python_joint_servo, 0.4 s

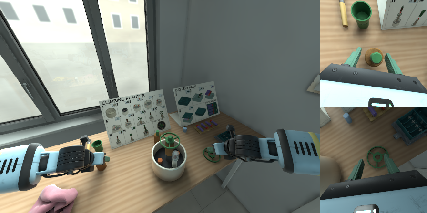R joints 124 56 -124 114 -133 47 73, 557 -290 84, 58 6 -82, 9 -100 0, 58. L joints 109 61 -109 119 -137 62 81, 512 302 57, 52 5 -85, 11 -99 1, 68. Torso joints 433. Base. Camera 189 0 567, 86 0 -52, 0 -100 0
right.servo_j([2.168, 0.985, -2.168, 1.982, -2.317, 0.823, 1.280])
right.gripper.move(0.058)
left.servo_j([1.898, 1.067, -1.903, 2.085, -2.389, 1.079, 1.410])
left.gripper.move(0.068)
torso.move(0.433)
base.move(0.000, 0.000, 0.000)

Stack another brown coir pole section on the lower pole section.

left.servo_j([1.896, 1.065, -1.901, 2.085, -2.390, 1.083, 1.411])
left.gripper.move(0.031)
